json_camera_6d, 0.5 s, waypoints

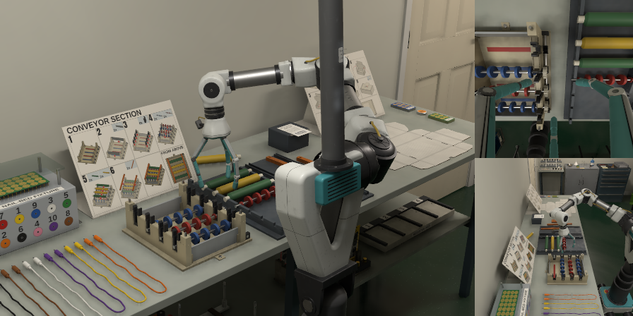R -48 72 2117, 9 95 29, 98 -14 17, 106, tips 0 -60 199, 52 30 200, -51 30 200. Base. Camera 1033, 1 -92 -39
{"arm": {"position": [-0.048, 0.072, 2.117], "rotation": [-0.203, -0.271, 0.941, 0.975, -0.143, 0.169], "gripper": 0.106, "thumb": [0.000, -0.060, 0.199], "index": [0.052, 0.030, 0.200], "middle": [-0.051, 0.030, 0.200]}, "base": [0.000, 0.000, 0.000]}

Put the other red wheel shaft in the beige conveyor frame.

{"arm": {"position": [0.087, 0.038, 2.200], "rotation": [-0.205, -0.364, 0.909, 0.979, -0.086, 0.187], "gripper": 0.107, "thumb": [0.000, -0.059, 0.199], "index": [0.051, 0.030, 0.200], "middle": [-0.051, 0.030, 0.200]}, "base": [0.000, 0.000, 0.000]}
